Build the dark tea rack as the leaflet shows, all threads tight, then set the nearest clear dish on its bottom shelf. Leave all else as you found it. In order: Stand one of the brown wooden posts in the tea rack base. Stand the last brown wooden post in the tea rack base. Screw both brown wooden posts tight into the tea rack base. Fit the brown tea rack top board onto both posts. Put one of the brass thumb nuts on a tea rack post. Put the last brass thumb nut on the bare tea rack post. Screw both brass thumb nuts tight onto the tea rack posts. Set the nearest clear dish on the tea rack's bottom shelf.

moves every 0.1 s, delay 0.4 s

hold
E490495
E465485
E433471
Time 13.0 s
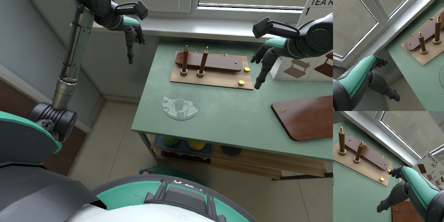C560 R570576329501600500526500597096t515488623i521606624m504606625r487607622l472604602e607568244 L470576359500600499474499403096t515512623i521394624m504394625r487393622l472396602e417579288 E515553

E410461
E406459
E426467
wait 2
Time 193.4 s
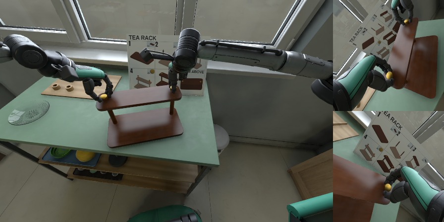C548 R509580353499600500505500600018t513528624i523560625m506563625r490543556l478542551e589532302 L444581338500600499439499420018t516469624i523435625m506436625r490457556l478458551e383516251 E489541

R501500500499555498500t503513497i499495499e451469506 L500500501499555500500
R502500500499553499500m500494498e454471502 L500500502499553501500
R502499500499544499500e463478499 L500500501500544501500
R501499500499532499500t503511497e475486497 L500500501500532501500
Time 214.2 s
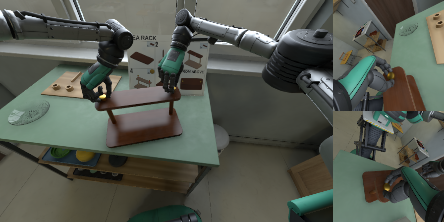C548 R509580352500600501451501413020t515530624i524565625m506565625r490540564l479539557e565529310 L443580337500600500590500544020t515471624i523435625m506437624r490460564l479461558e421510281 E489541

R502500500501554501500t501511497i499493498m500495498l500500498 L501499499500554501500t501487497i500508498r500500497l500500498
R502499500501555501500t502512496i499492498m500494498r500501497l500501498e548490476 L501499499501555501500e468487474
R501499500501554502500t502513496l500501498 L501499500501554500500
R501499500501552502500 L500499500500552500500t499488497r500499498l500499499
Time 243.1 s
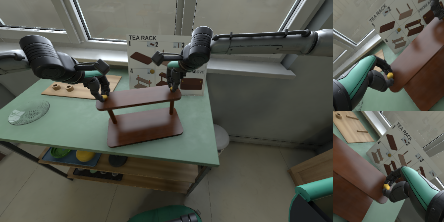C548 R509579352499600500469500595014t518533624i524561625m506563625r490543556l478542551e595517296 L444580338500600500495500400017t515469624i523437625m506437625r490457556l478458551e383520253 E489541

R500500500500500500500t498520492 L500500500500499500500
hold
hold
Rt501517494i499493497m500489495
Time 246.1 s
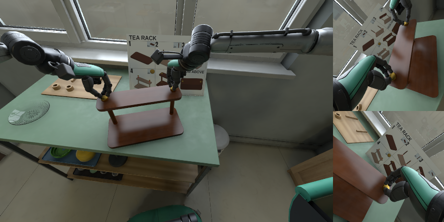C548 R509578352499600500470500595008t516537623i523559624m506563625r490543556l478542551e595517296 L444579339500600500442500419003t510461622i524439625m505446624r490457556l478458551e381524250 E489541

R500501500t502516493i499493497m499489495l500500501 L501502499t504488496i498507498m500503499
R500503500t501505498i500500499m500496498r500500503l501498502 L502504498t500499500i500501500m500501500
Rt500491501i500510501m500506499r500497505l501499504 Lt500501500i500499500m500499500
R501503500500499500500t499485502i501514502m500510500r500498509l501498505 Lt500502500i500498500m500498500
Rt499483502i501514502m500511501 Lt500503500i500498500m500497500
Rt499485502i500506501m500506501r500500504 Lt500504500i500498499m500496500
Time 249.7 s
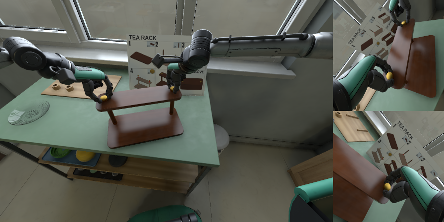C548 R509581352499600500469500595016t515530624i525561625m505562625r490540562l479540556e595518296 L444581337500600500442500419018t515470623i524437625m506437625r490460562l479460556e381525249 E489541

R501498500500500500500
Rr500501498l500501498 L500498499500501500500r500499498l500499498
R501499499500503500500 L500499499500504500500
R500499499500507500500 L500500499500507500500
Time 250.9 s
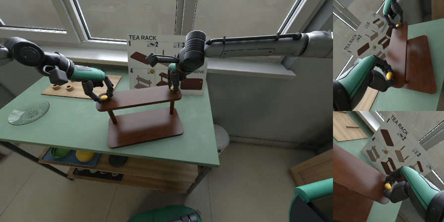C548 R509581352500600500483500599016t512530624i524561625m505561625r490542556l478541551e593518298 L444581337501600500430500428016t517469624i524438625m506438625r490457556l478458551e381527250 E489541

R501499500500503499500 L501499499500503500500
R501499500500503500500t509525491 L501500499500503501500
R500499500500504500500 L500500500500503501500t495477491i497514495m500511495
R500499500500504500500 L500499500500503500500
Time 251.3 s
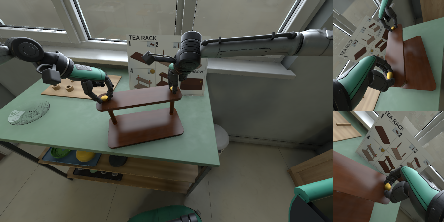C548 R509581352499600500494500600015t511531624i524560625m505562625r490543556l478541551e591517299 L444581337501600500423501436016t519469624i525437625m506438625r490457556l478458551e382528251 E489541

R500499500500503500500 L500499499500504500500
R500499500500503500500t511525491 L500500499500504500500t494477491
R500499500500503500500 L500500500500503500500
R500499500500504500500 L500499500500503500500
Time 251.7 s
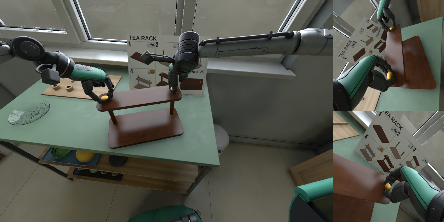C548 R509581352500600500498500600015t511531624i524560625m505562625r490543556l478541551e590516299 L444582337500600500421500439016t519469624i524437625m505438625r490457556l478458551e382528252 E489541

R500499500500504500500 L500499499500503500500
R500499500500504500500t513525491i497488496 L500499499500503500500m500509496
R501499499500503500500 L500499499500504500500
R501499499500503500500 L501499499500504500500
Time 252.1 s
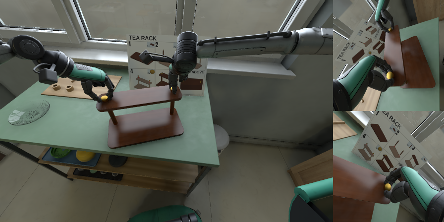C548 R509581352500600500501500600015t511531624i524560625m505562625r490543556l478541551e589516300 L444582337500600500419500442016t515469624i524436625m505439625r490457556l478458551e382528252 E489541

R500499500500500500500 L500499499500499500500
hold
Rt513526490i497487495 Lt497478492
hold
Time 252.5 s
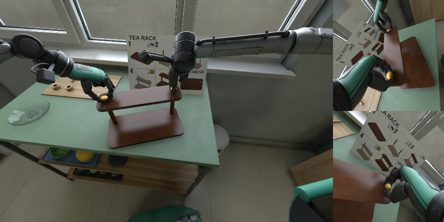C548 R509581352499600500505500600016t512530624i525560625m505562625r490543556l478541551e588516300 L444582337500600500416500446016t515468624i524436626m505439625r490457556l478458551e382529253 E489541

hold
R500499499500503500500 L500499500500504500500
R500499499500505500500 L500499500500506500500
R500499500500506500500 L500499500500508500500
R500499500500506500500 L500499499500508501500
L500499499500508501500
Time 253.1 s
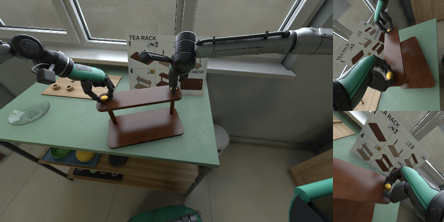C548 R509581352499600500504500600016t513530624i525560625m505562625r490543556l478541551e588516300 L444582337501600500417501444016t515469624i524436625m505439625r490457556l478458551e382529252 E489541

L500499499500507500500i498515495m501507498
L500499499500507500500
L501499499500507500500
Rt513526490i496487495
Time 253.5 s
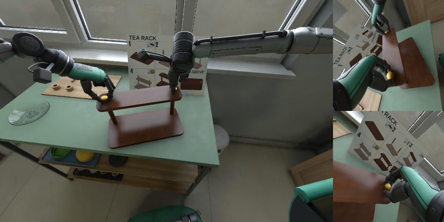C548 R509581352499600500509500600016t514530624i525560625m505562625r490543556l478541551e587516301 L444582337501600500413501450016t514469624i524436625m505440625r490457556l478458551e383530254 E489541

hold
hold
Rt502513496i499494498m500494498 Lt499488497i499508498m500503499
R501499499500501500500t491489503i502506502m500503501 L499499499500501501500t500501500i499500500m500501500
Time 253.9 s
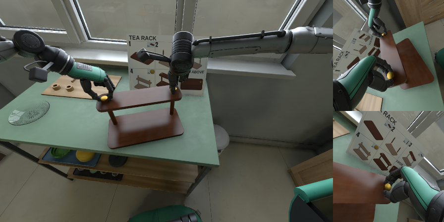C548 R509581352499600500511500599016t514530624i525560625m505562625r490543556l478541551e587516301 L444582338501600500408501460015t513469624i524436626m506441625r490457556l478458551e384531255 E489541

R500500499t490481505i503512502m500513504r500498503l500500502 Lt501501500i500499500m500499500
Rt490478504i502516502m501516503r500499503l500499503 Lt501502500i500498500m500499500
Rt491482502i500512501m501510501r500498507l501498506 Lt500502500i500498500m500498500
Rt493486500 L500500500t500503500i500498500m500498500
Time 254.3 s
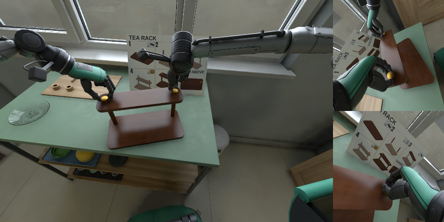C548 R509581352499600500512500599000t527545619i522554623m505553621r490543556l478541551e586516301 L445582337501600500408501461015t513469624i524436626m506441625r490457556l478458551e384531256 E489541

Rt495490500r500500504l500500503 Lt501507500i499494499m500490499r500502504l500501503
Rm500501500r500500502l500500502 Li499494499
Rt498496500r500500502 Li499495499m500493500r500502507l501502506
Rt499498500 Li501500500r500500504l501501503
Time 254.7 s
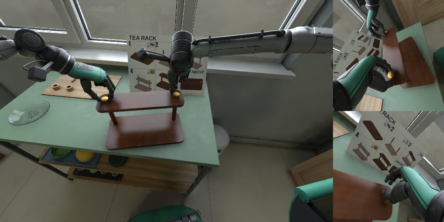C548 R509581353499600500512500599030t516524624i524569626m506570626r490541560l478540554e586516301 L444581337500600500408500462021t513471624i524432626m506438626r490457556l478458551e384531256 E489541

Rt500499500l501500501 Li500503500r500500504l500500502
Rt500501500r500499501 Lt501500500i500503500r500500502l500500502
Rt501501500 Lr500500502
Rt501502501 Lr500500502
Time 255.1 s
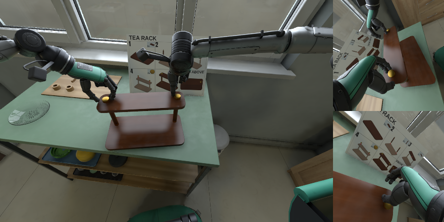C548 R509581352499600500512500599039t513517624i524571626m506571626r490541564l478540558e586516301 L444582337500600500408500462035t514477624i523426625m506429625r490459560l478460554e384531256 E489541

R500497500t501502501 L500497500l500500502
R500492500t501503500 L500492500r500501501
R500484500t501503500 L500484500r500501501l501500501
R500476499 L500476499
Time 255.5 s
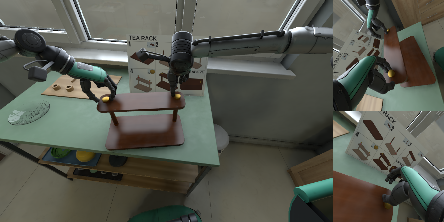C548 R509581352499600500512500599038t513518624i524571626m506571626r490540566l479539559e586516301 L444582337500600500408500462034t515478624i523428625m506429625r490459564l478460558e384531256 E489541

R500474499 L500474499e500490499
R500479499 L500479499e501491501
R500487500 L500488500e501493501
L500495500
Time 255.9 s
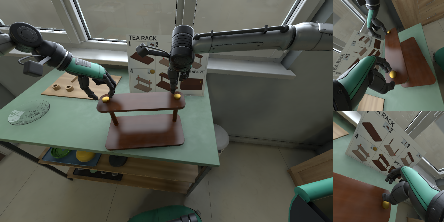C548 R509578352499600500512500599035t514521625i524571626m506571626r490540566l479539559e587515301 L444579337500600500408500462034t515478624i523428625m506429625r490460566l478460559e384530256 E489541

hold
hold
hold
B500501500
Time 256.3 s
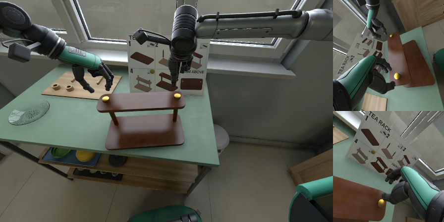C548 R509570352499600500512500599034t514522625i524571626m506571626r490540566l479539559e587513300 L444570337500600500408500462034t515478624i523428625m506429625r490460566l479460559e384526256 E489541

B499504499
B498510497
R498499499 B498516495
B497521494
B496525492
B495531491
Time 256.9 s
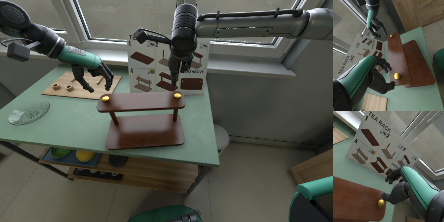C548 R509570352499600500512500599034t514522625i524571626m506571626r490540566l479539559e587512300 L444570337500600500408500462034t515478624i523428625m506429625r490460566l479460559e384526256 E489541

B495536489
B494540488
B494544487
B493548486
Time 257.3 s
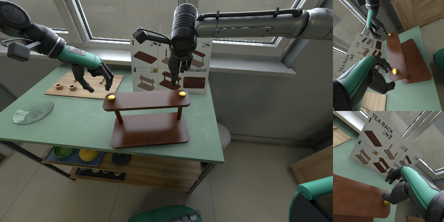C548 R509570352499600500512500599034t514522625i524571626m506571626r490540566l479539559e587512300 L444570337500600500408500462034t515478624i523428625m506429625r490460566l479460559e384526256 E489541

B493552485
B492555484
B492557483
B491559482
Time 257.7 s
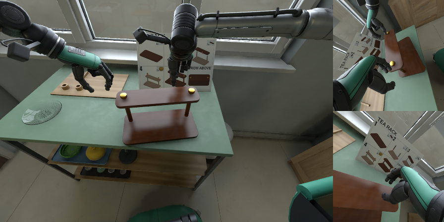C548 R509569352499600500512500599034t514522625i524571626m506571626r490540566l479539559e587512300 L444570337500600500408500462034t515478624i523428625m506429625r490460566l479460559e384526256 E489541

B491561482
B491563482
B492564481
B491565481
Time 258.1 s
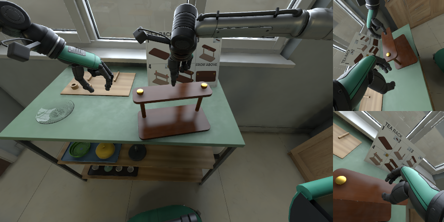C548 R509569352499600500512500599034t514522625i524571626m506571626r490540566l479539559e587512300 L444570337500600500408500462034t515478624i523428625m506429625r490460566l479460559e384526256 E489541

B491564481
B491563481
B492562481
B491561482
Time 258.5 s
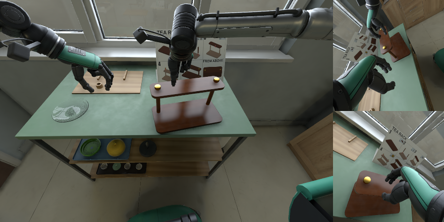C548 R509569352499600500512500599034t514522625i524571626m506571626r490540566l479539559e587512300 L444570337500600500408500462034t515478624i523428625m506429625r490460566l479460559e384526256 E489541

B492559483
B492557484
B492554484
B492551485
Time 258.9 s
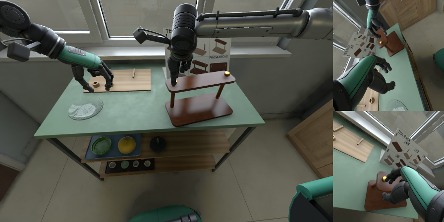C548 R509569352499600500512500599034t514522625i524571626m506571626r490540566l479539559e587512300 L444570337500600500408500462034t515478624i523428625m506429625r490460566l479460559e384526256 E489541

B493547486
B494543488
B495539489
B495534490
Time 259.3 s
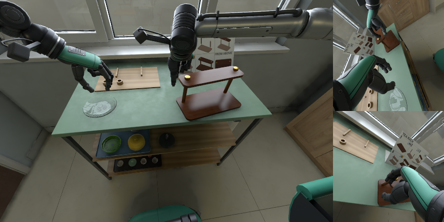C548 R509569352499600500512500599034t514522625i524571626m506571626r490540566l479539559e587512300 L444570337500600500408500462034t515478624i523428625m506429625r490460566l479460559e385526256 E489541

B495529491
B496524493
B497519494
B498514496
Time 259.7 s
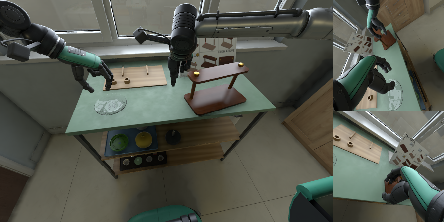C548 R509569352499600500512500599034t514522625i524571626m506571626r490540566l479539559e587512300 L444570337500600500408500462034t515478624i523428625m506429625r490460566l479460559e385526256 E489541

B499509497
hold
hold
R502500500
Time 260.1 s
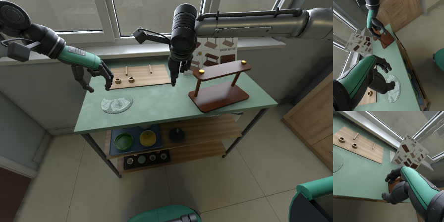C548 R509569352499600500512500599034t514522625i524571626m506571626r490540566l479539559e587512300 L444570337500600500408500462034t515478624i523428625m506429625r490460566l479460559e385526256 E489541

hold
hold
hold
hold
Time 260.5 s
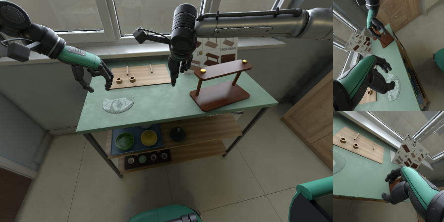C548 R509569352499600500512500599034t514522625i524571626m506571626r490540566l479539559e588512300 L444570337500600500408500462034t515478624i523428625m506429625r490460566l479460559e385526256 E489541

hold
R504499499500498500500 L500501500501498499500m500501500
R509499498500495500500 L499504500503496498500t500498500
R517498496500491500500 L497509499505493496500t501490498i500504499m500505498r500500498l500500499
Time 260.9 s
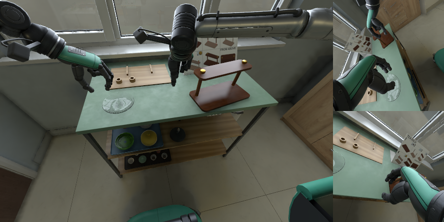C548 R509569352499600500512500599034t514522625i524571626m506571626r490540566l479539559e587512300 L444570337500600500408500462034t515478624i523428625m506429625r490460566l479460559e385526256 E489541

R525497495500487500500 L496513499507489494500t500499500i501500500m500501500r500499500l500501500
R532497494500484500500 L496515500509487493500t500492499i500504500m500505499r500500499l500500499
R535497493500482500500 L496516500510486493500t499504501i500500501m500499501r500500501l500500501
R535497492500481500500 L496517500510485492500t500497500i499501500m500502500
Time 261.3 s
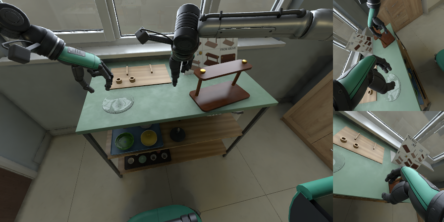C548 R511569352499600500509500600034t514522625i524571626m506571626r490540566l479539559e589513299 L444571337501600502409502459034t515477624i523428625m506429625r490460566l479460559e384527255 E489541

R535497493500481500500 L495518499510485492500t500505501i500499500m500497501
R535497493500482499500 L495517500510485492500
R535497493500482499500 L495518500510485492500m500498500
R534497493500482500500 L496517500510486492500
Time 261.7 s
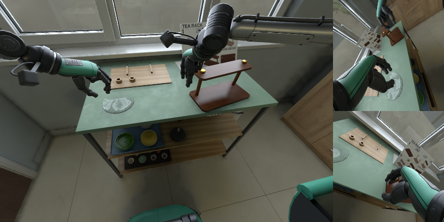C548 R522568350499600500488500599034t514522625i524571626m506571626r490540566l479539559e603517289 L443576338509599514417515446024t515471623i524432625m506433625r490460565l479461559e379530246 E489541

R533497494500482500500 L497517499510486493500
R530497494500484500500 L498515499509487493500
R525498495500487500500 L498514500509489494500
R521499496499489499500 L497514500508489494500
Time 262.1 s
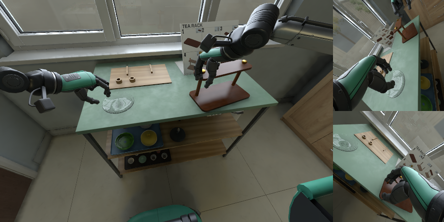C548 R536567346500600500463500593034t514522625i524571626m506571626r490540566l479539559e616523276 L441584339515594530433532433030t515475624i524431625m506431625r490460566l479461560e375534237 E489541

R515499497499492499500 L496514500508488494500
R510499498500494500500 L496514501508488494500
R506499499500497500500 L496516501509487494500
L497517501510486493500
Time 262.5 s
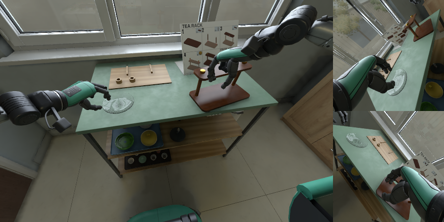C548 R547566344499600501445499583034t514522625i524571626m506571626r490540566l479539559e622528265 L440589339517589543448545427030t515476624i524431625m506431625r490460566l479461560e374540232 E489541

L496518500510485492500
L496517501510486493500
L497513500508489495500
L498509500505493497500
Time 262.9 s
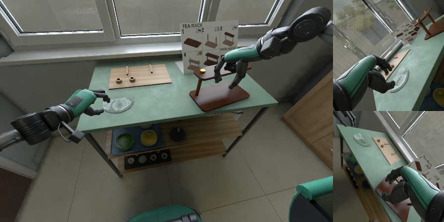C548 R553566343499600500436499577034t514522625i524571626m506571626r490540566l479539559e623529262 L439595340516581557466558426030t515476624i524431625m506431625r490460566l479461560e376554226 E489541

L499504500503496498500
L500502500
L500501500
L500501500500499500500
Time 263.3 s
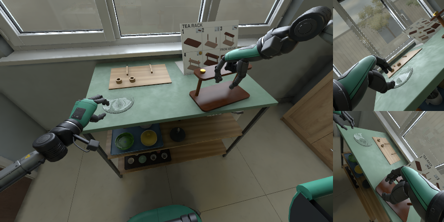C548 R553566343500600500436500577034t514522625i524571626m506571626r490540566l479539559e623529262 L438601340513572568484569429030t515476624i524431625m506431625r490460566l479461560e384572219 E489541

hold
L501499500
hold
hold
